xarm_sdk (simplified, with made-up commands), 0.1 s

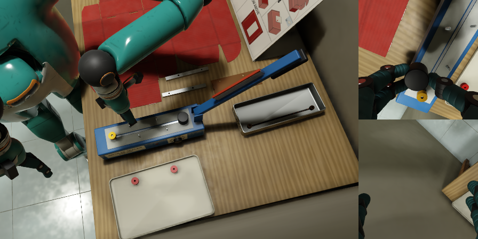R 391 -91 283, 20 -43 -88, -27 84 -48, 126, tips 0 -75 146, 12 74 147, -12 74 147. L 314 187 137, 1 0 -100, 100 1 1, 21, tips 0 19 144, 12 -19 146, -12 -19 146. Base. Camera 643 172 829, -30 17 -94, 58 81 -5
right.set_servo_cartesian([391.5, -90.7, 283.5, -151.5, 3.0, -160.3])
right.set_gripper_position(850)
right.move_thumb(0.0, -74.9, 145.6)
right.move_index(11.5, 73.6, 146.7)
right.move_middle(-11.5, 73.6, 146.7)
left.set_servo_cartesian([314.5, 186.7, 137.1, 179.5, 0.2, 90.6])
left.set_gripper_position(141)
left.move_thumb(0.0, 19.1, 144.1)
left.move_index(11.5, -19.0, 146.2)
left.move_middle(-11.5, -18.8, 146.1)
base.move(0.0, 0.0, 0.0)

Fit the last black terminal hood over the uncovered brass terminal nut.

right.set_servo_cartesian([391.4, -90.7, 283.6, -151.5, 3.0, -160.3])
left.set_servo_cartesian([319.2, 157.4, 137.1, 179.5, 0.2, 82.1])
left.set_gripper_position(43)
left.move_thumb(0.0, -17.3, 122.2)
left.move_index(11.5, 12.1, 131.3)
left.move_middle(-11.5, 12.2, 131.2)
base.move(-0.1, 0.0, 0.0)
